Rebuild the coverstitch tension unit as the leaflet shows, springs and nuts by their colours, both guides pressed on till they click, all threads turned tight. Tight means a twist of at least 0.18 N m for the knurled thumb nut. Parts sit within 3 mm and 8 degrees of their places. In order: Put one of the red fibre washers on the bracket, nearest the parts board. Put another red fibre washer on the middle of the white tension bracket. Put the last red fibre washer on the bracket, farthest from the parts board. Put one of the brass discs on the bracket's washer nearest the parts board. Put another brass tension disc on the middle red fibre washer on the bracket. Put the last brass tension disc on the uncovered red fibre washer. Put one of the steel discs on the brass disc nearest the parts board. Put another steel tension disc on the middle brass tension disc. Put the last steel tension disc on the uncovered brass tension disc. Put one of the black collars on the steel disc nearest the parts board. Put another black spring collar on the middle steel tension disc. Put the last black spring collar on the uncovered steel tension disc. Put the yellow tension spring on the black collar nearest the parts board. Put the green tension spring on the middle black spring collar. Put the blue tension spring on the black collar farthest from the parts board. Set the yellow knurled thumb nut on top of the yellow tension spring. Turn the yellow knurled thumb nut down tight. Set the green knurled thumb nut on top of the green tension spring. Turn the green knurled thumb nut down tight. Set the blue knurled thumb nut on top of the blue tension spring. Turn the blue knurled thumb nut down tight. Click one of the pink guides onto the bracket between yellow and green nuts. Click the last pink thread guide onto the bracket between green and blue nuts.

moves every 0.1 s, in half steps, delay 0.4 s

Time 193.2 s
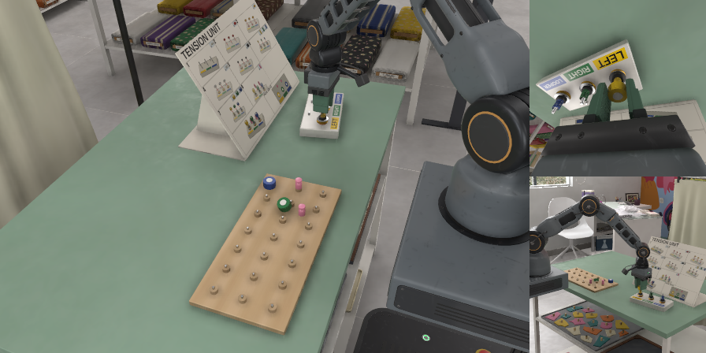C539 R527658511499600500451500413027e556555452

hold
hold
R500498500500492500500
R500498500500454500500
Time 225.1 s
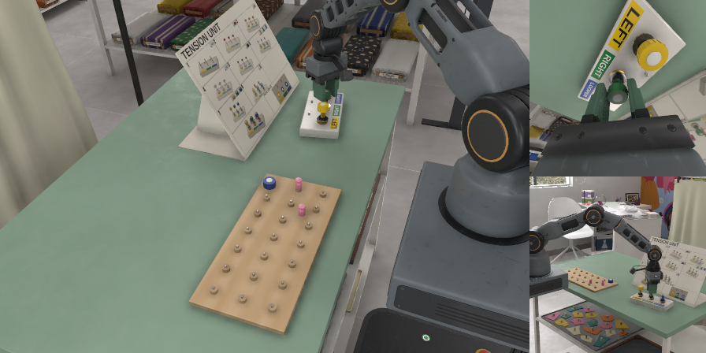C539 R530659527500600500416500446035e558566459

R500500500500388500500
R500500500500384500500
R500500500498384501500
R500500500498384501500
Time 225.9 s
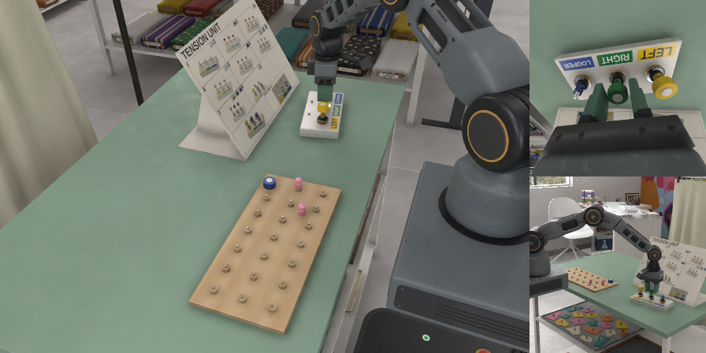C539 R530659527500600500495500400035e558566459

R500500500500386500500
R500500500500384500500
R500500500500384500500
R500500500500384500500
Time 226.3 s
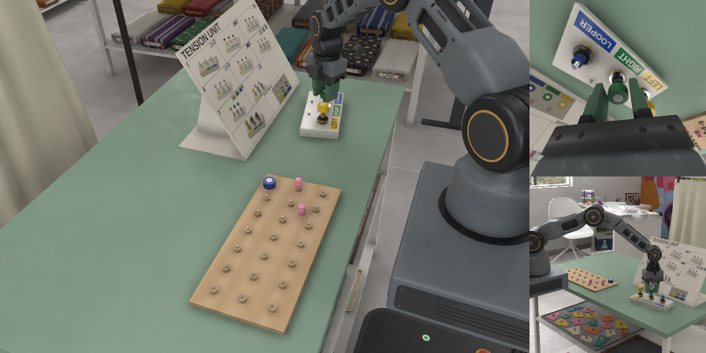C539 R530659527500600500571500429035e558566459

R500498500500384500500
R500498500497384499500
R500500500497384499500
R500502500500384500500
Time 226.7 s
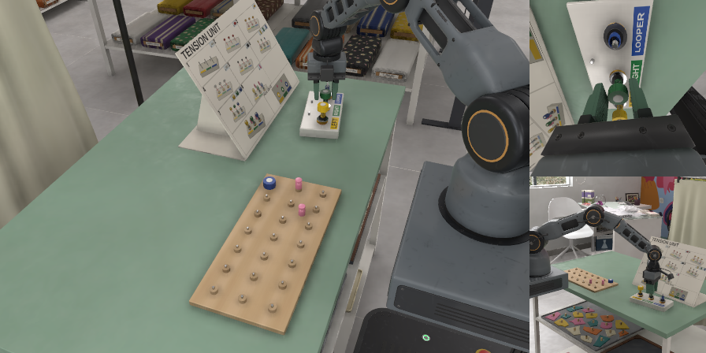C539 R530659527500600500600500504035e558566459

R500500500500384500500
R500498500500384500500
R500500500498386501500
R500500500498384501500
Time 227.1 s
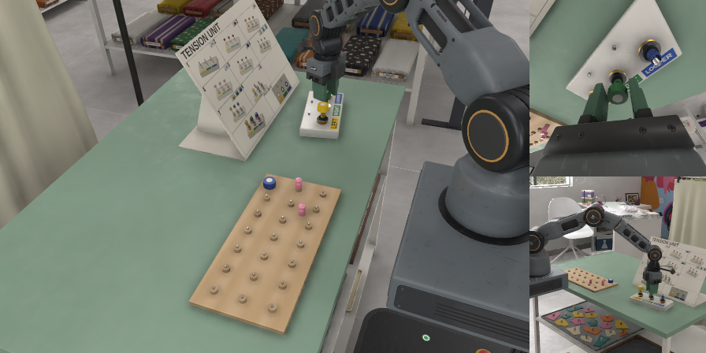C539 R530659527500600500564500577035e558566459

R500500500500384500500
R500500500500384500500
R500500500498384501500
R500500500498384501500
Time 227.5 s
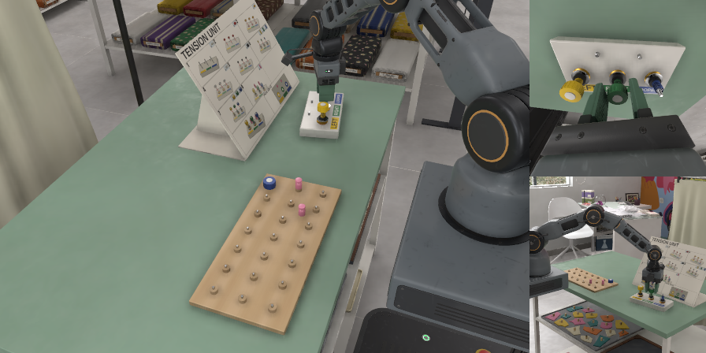C539 R530659527500600500486500599035e558566459

R500500500500384500500
R500498500500392500500
R500500500500432500500
R500500500500474500500
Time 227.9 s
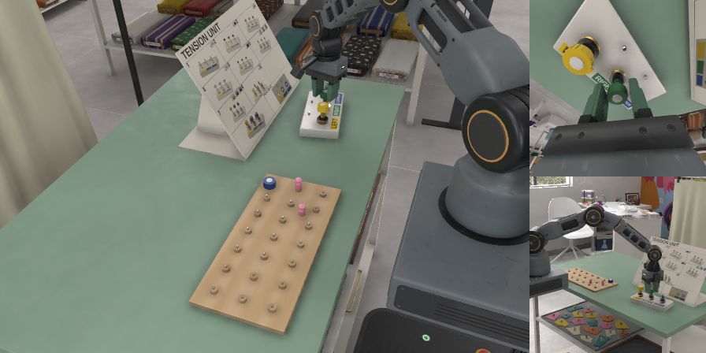C539 R530659527500600500417500556035e558566459

hold
R500500500500500500500
hold
R500500500500500500487
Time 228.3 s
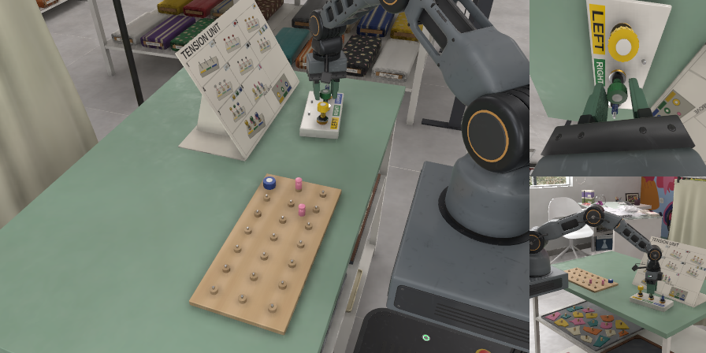C539 R530659527500600500401500489035e558566459

hold
hold
hold
hold
hold
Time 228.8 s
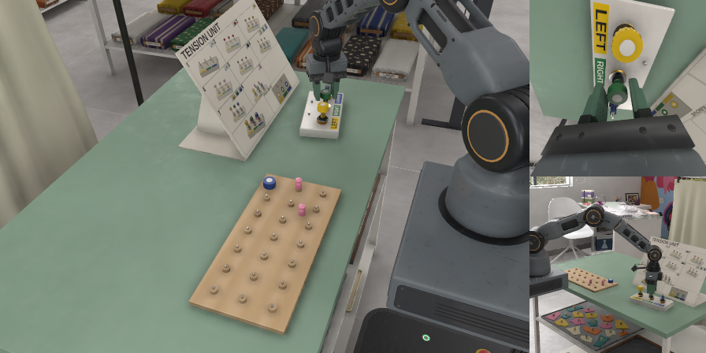C539 R530659527500600500401500487034e558566459

R500500500500508500500
R500500500500546500500
R499500498500588500500
R500500500500610500500
R500500500502616499500
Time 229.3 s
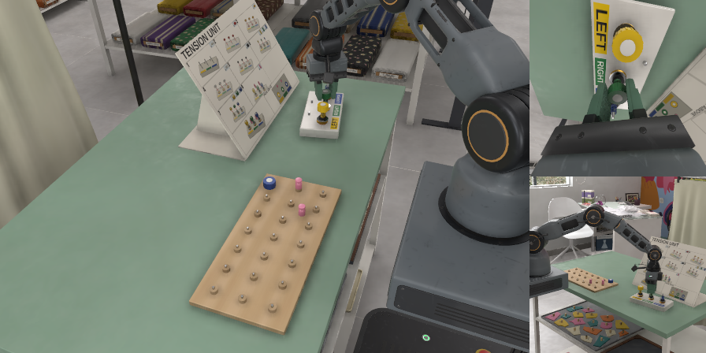C539 R530659527500600500401500487026e558566459

R500500500502616499500
R500500500502616499500
R500500500500616500500
R500500500502616499500
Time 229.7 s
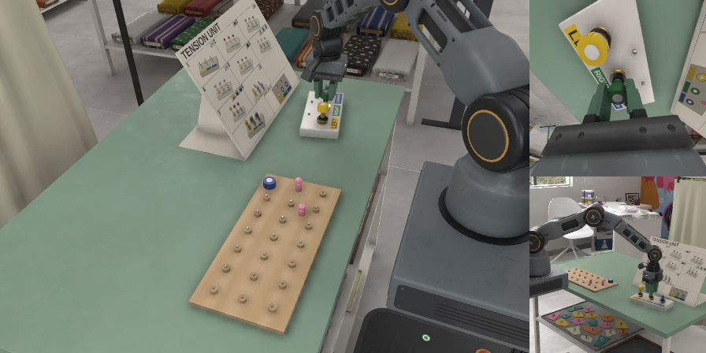C539 R530659527500600500412500547026e558566459

R498500501502616499500
R498500501502616499500
R498500501503616501500
R498500501502616499500
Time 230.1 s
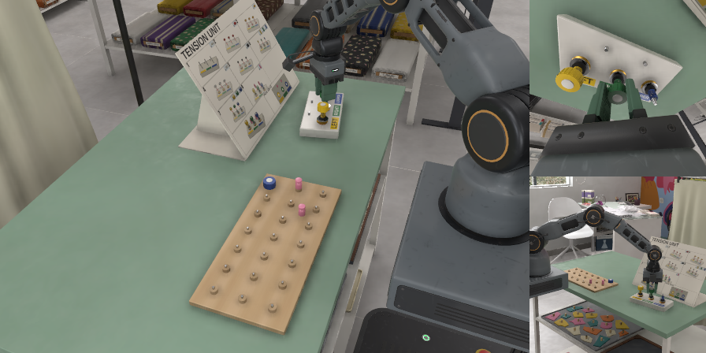C539 R530659527500600500466500594026e558566459

R500500500502616499500
R500500500502614499500
R500500500502616499500
R500500500502616499500
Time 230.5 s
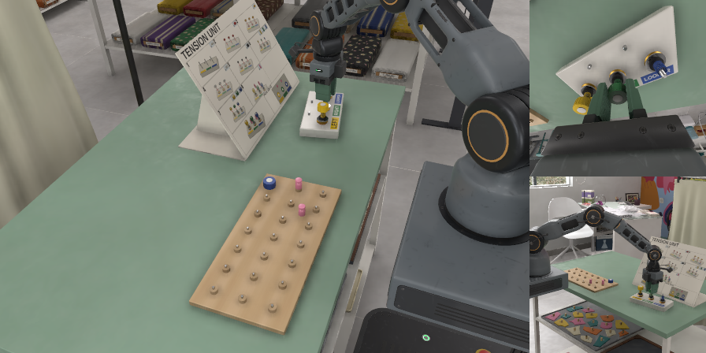C539 R530659527500600500556500583026e558566459

R500500500502616499500
R500500500500616500500
R500500500500616500500
R500500500502616499500
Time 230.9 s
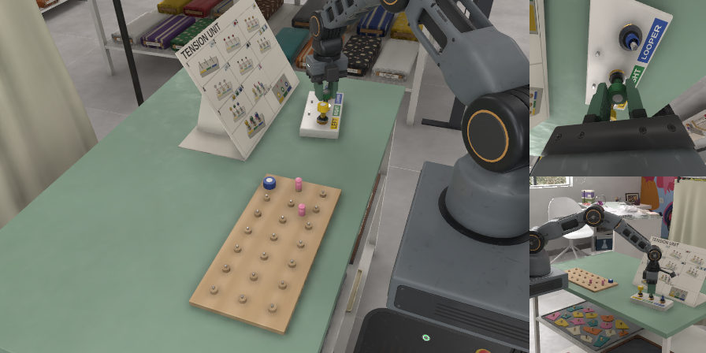C539 R530659527500600500599500515026e558566459

R500500500502616499500
R500500500502616499500
R500500500500616500500
R500500500502616499500
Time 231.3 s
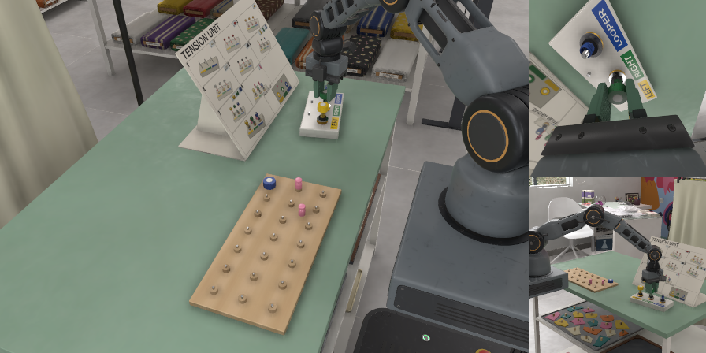C539 R530659527500600500577500437026e558566459

R500500500502616499500
R500500500502614499500
R500500500502616499500
R500500500502608499510
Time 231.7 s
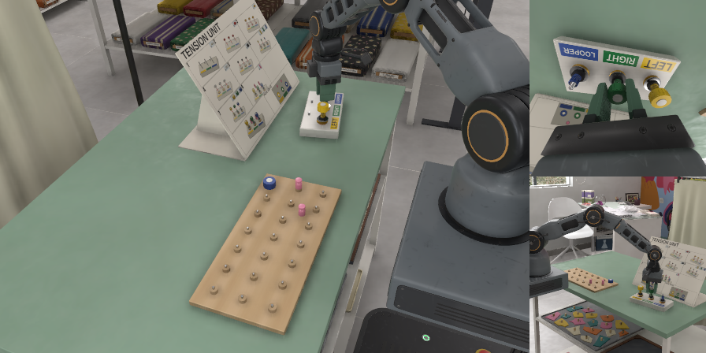C539 R530659527500600500505500400026e558566459

R500500500502570499509
hold
R500500500500504500500
hold
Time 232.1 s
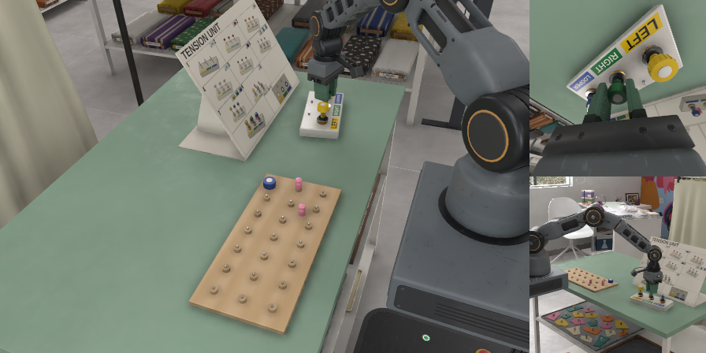C539 R530659527500600500430500429026e558566459

hold
R500500500500492500500
R500500500500454500500
R500500500500412500500
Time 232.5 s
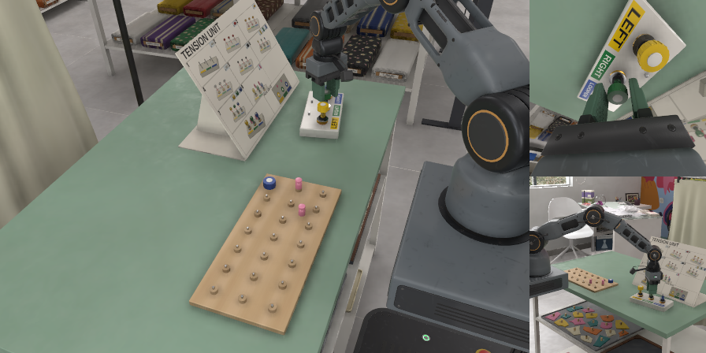C539 R530659527500600500417500445035e558566459

R500500500500390500500
R500498500500384500500
R500498500498384501500
R500500500498384501500
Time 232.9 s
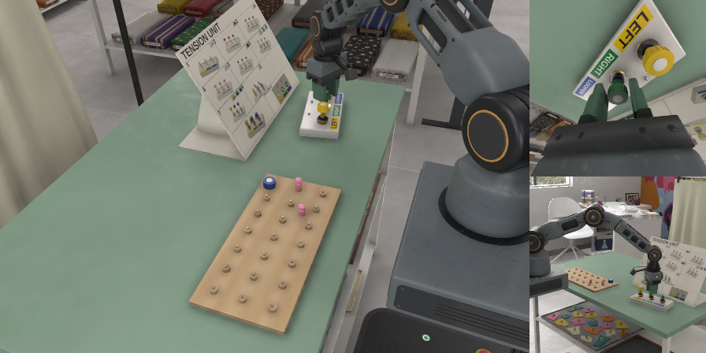C539 R530659527500600500430500428035e558566459

R500502500500384500500
R500500500500384500500
R500498500498384501500
R500500500498384501500
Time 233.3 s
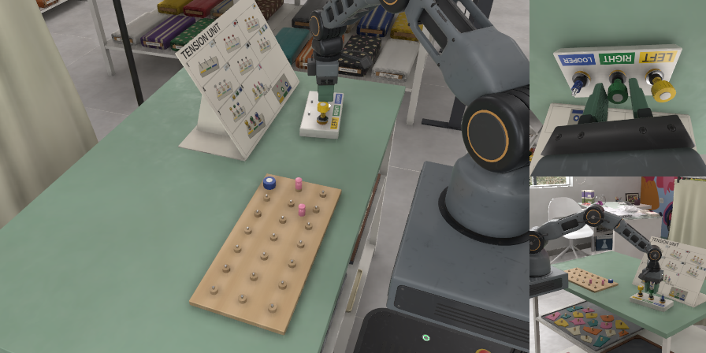C539 R530659527500600500495500400035e558566459

R500500500500384500500
R500500500500384500500
R500500500498384501500
R500500500498384501500
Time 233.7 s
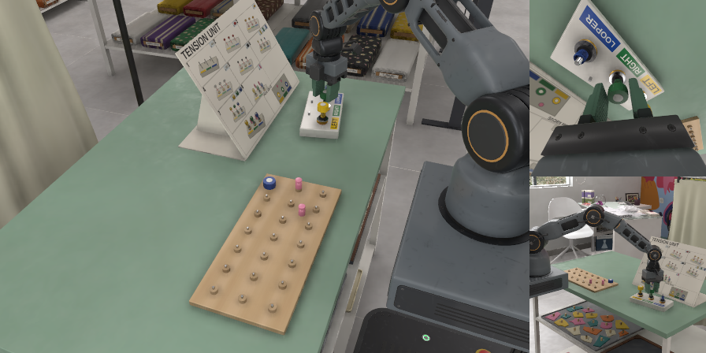C539 R530659527500600500578500437035e558566459

R500500500500384500500
R500500500500384500500
R500500500500384500500
R500500500500384500500
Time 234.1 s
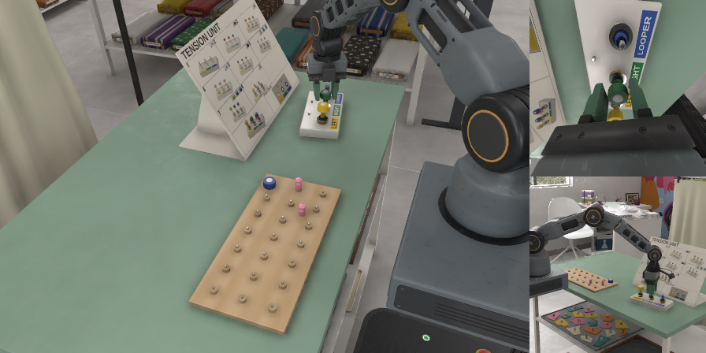C539 R530659527500600500599500516035e558566459

R500500500500384500500
R500500500497386499500
R500500500497386499500
R500500500500384500500
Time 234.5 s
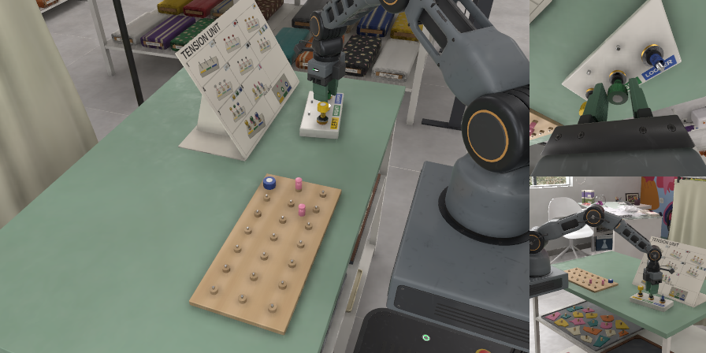C539 R530659527500600500555500584035e558566459

R500500500501384502500
R500498500498384501500
R500500500498384501500
R500500500500384500500
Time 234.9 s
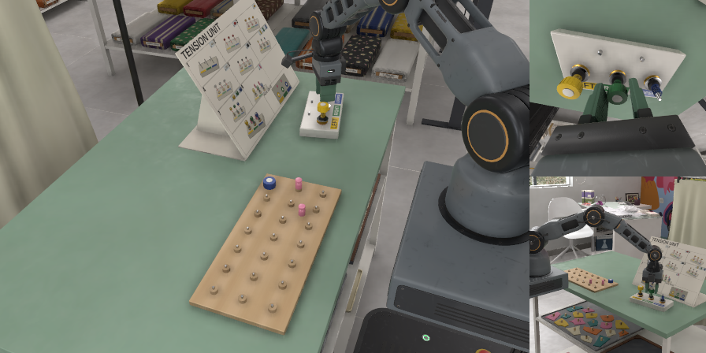C539 R530659527500600500475500597035e558566460

R500500500500384500500
R500498500500392500500
R500500500500430500500
hold
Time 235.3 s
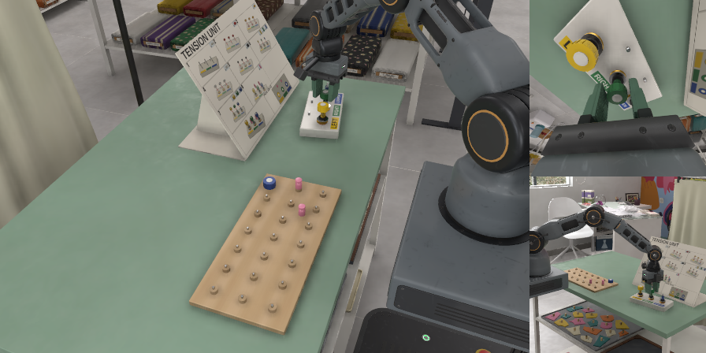C539 R530659527500600500411500546035e558566460

hold
hold
R500500500500500500487
hold
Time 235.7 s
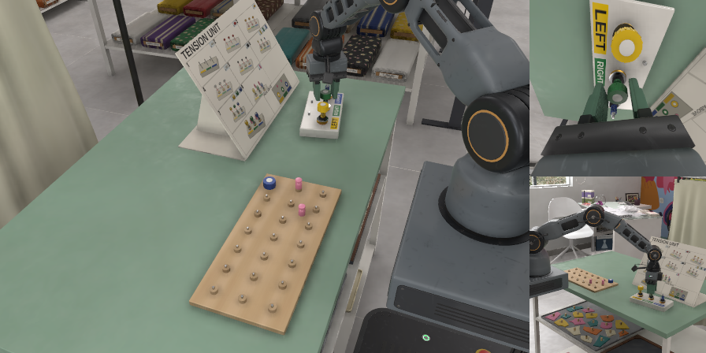C539 R530659527500600500401500488035e558566459

hold
hold
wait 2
R500500500500526500500
R500500500500570500500
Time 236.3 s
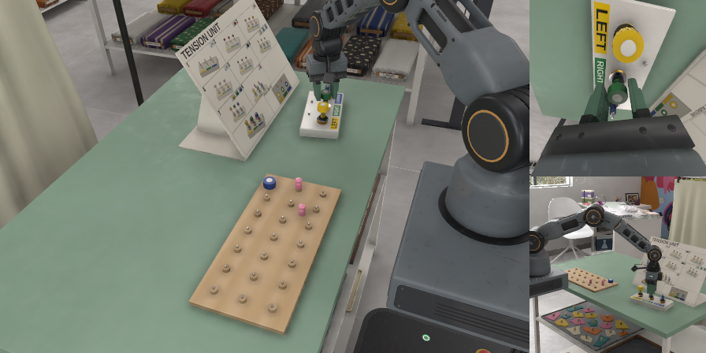C539 R530659527500600500401500486028e558566459

R500500500500602500500
R500500500500614500500
R500500500502616499500
R500500500502616499500
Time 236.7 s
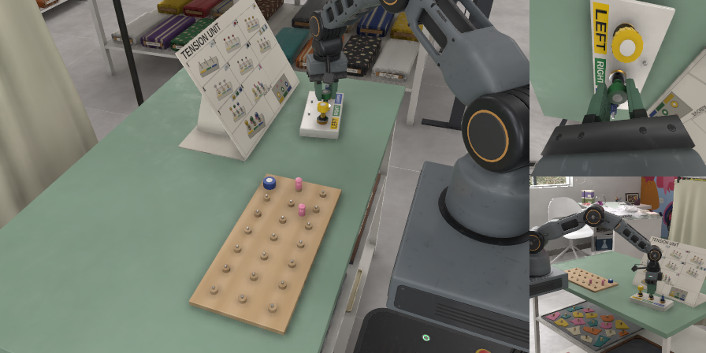C539 R530659527500600500400500492027e558566459

R500500500502616499500
R500500500500616500500
R498500501500616500500
R498500501502616499500
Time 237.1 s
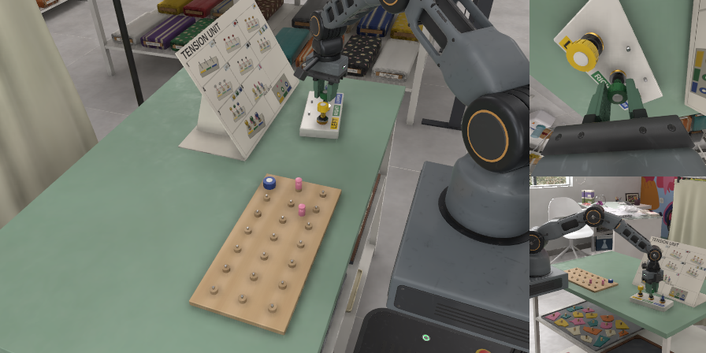C539 R530659527500600500423500564027e558566459

R498500501502616499500
R498500501502616499500
R498500501502616499500
R498500501502614499500
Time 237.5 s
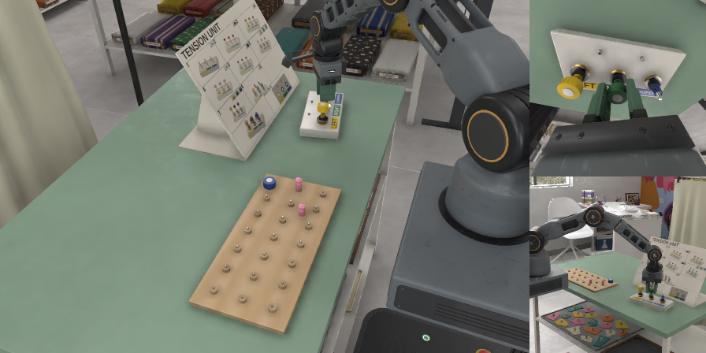C539 R530659527500600500486500599027e558566459

R498500501502614499500
R498500501502616499500
R498500501502618499500
R500500500502616499500
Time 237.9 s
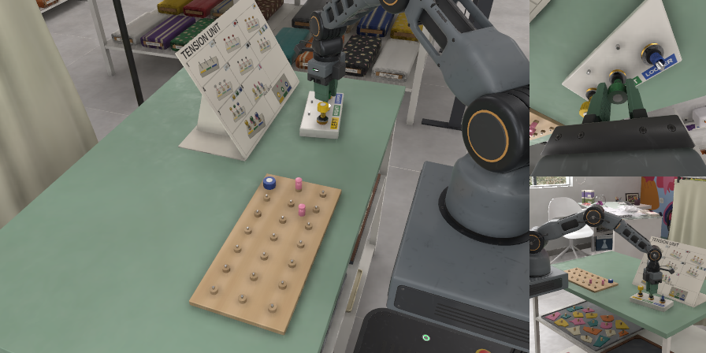C539 R530659527500600500572500570027e558566459

R500500500502616499500
R500500500502616499500
R500500500502616499500
R500500500502616499500
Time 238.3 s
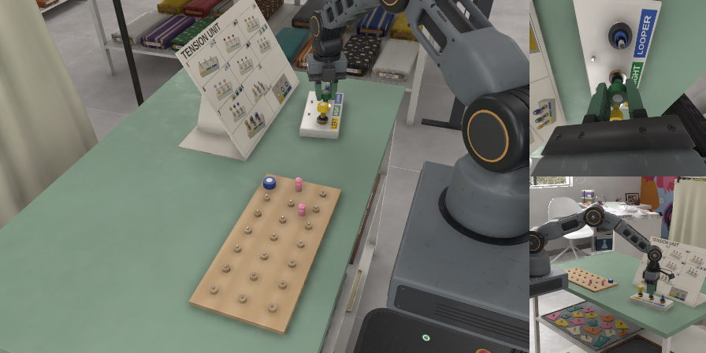C539 R530659527500600499600500494027e558566460

R500500500502616499500
R500500500502616499500
R500500500500616500500
R500500500500616500500
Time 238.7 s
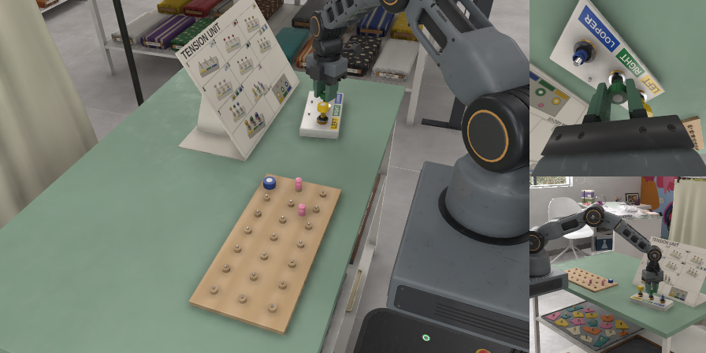C539 R530659527500600500563500422027e558566459

R500500500502616499500
R500500500502616499500
R500500500502592499510
R500500500500548500508
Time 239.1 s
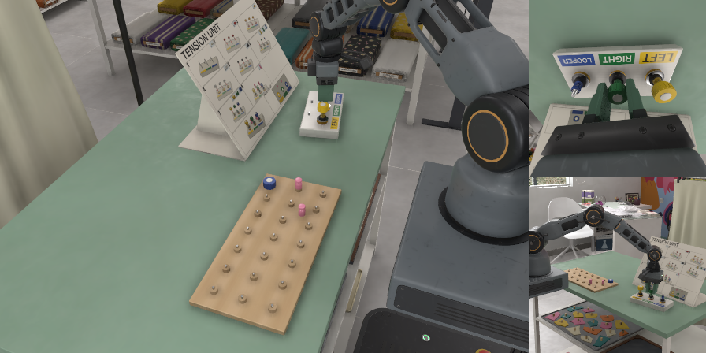C539 R530659527500600500485500401027e558566459

hold
hold
R500500500502476499500
R500500500500436500500
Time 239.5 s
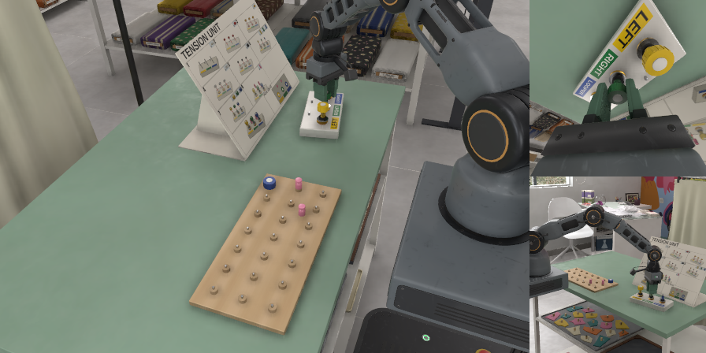C539 R530659527500600500420500440027e558566459

R500498500500406500500
R500500500500396500500
R500500500500394500500
R500500500498394501500
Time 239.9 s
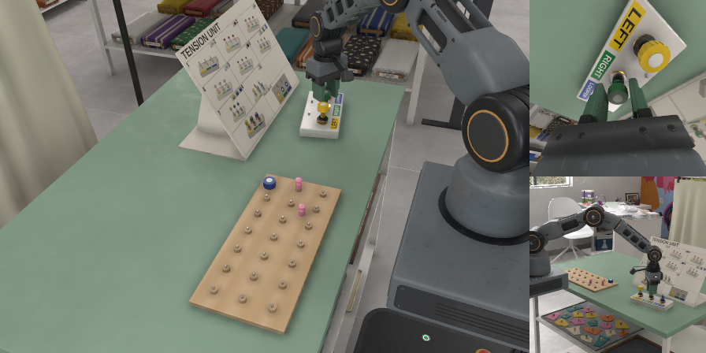C539 R530659527500600500419500441035e558566459

R500500500498394501500
R500500500500394500500
R500500500500394500500
R500500500500396500500
